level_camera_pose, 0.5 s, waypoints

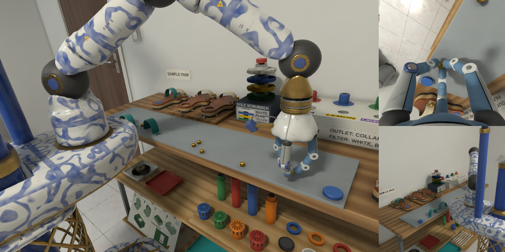R 207 328 445, 1 100 0, 65 -1 76, 10, tips 0 -15 146, 9 5 145, -12 8 147. Base. Camera 370, -4 40 92, 99 10 0
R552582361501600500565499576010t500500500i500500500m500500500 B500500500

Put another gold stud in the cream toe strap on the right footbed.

R530580381501600500560500580000t500503499m502495498
